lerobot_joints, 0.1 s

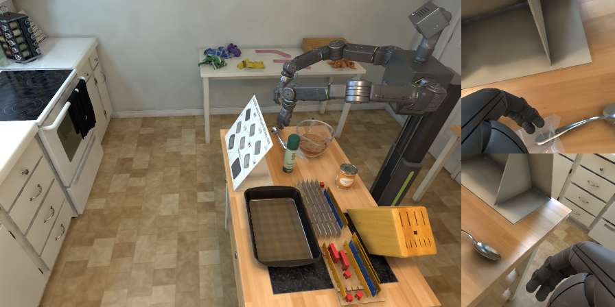R joints 84 40 -101 65 112 -48 0, 621 -197 1037, -30 23 -93, 89 41 -19, 21, tips 13 22 105, 20 56 105, 5 56 105, -8 34 55, -18 33 50. L joints 97 10 -123 53 -63 66 -102, 615 56 1063, -42 -46 -78, -61 -50 62, 55, tips 13 -5 104, 20 -72 105, 5 -74 105, -9 -34 55, -18 -33 51. Torso joints 871. Base. Camera 827 1337 1894, 4 -76 -64, -100 -8 3
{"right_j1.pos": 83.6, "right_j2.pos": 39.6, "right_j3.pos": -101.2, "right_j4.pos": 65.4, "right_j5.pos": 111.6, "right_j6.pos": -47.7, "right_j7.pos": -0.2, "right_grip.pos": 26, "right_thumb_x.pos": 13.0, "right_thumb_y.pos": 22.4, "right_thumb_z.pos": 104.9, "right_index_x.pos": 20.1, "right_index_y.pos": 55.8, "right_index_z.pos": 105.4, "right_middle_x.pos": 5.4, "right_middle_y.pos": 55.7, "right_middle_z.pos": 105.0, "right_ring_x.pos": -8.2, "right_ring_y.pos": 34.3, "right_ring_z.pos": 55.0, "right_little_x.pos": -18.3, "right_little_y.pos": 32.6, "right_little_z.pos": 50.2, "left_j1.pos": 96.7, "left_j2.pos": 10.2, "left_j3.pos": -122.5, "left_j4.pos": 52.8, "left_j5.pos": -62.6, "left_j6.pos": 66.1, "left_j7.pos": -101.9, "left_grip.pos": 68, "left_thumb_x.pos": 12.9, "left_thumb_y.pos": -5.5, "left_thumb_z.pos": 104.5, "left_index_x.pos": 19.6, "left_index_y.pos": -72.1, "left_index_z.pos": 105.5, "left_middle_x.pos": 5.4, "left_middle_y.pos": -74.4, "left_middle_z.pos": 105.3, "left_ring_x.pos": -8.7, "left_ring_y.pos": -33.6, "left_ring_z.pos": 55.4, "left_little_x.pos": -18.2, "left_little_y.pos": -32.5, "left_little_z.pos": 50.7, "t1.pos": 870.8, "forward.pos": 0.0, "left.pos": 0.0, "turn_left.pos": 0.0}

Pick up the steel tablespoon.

{"right_j1.pos": 87.1, "right_j2.pos": 29.0, "right_j3.pos": -107.5, "right_j4.pos": 64.9, "right_j5.pos": 100.5, "right_j6.pos": -45.0, "right_j7.pos": 14.2, "right_grip.pos": 26, "right_thumb_x.pos": 12.9, "right_thumb_y.pos": 22.5, "right_thumb_z.pos": 104.9, "right_index_x.pos": 20.1, "right_index_y.pos": 55.8, "right_index_z.pos": 105.5, "right_middle_x.pos": 5.4, "right_middle_y.pos": 56.1, "right_middle_z.pos": 105.0, "right_ring_x.pos": -8.2, "right_ring_y.pos": 34.3, "right_ring_z.pos": 55.1, "right_little_x.pos": -18.1, "right_little_y.pos": 33.1, "right_little_z.pos": 49.9, "left_j1.pos": 88.2, "left_j2.pos": 7.7, "left_j3.pos": -123.0, "left_j4.pos": 46.1, "left_j5.pos": -63.6, "left_j6.pos": 62.0, "left_j7.pos": -103.2, "left_grip.pos": 59, "left_thumb_x.pos": 12.9, "left_thumb_y.pos": -10.2, "left_thumb_z.pos": 104.5, "left_index_x.pos": 19.6, "left_index_y.pos": -68.0, "left_index_z.pos": 105.4, "left_middle_x.pos": 5.4, "left_middle_y.pos": -69.8, "left_middle_z.pos": 105.3, "left_ring_x.pos": -8.1, "left_ring_y.pos": -33.2, "left_ring_z.pos": 56.2, "left_little_x.pos": -17.9, "left_little_y.pos": -32.5, "left_little_z.pos": 50.6, "t1.pos": 871.1, "forward.pos": 0.0, "left.pos": -0.1, "turn_left.pos": 0.0}
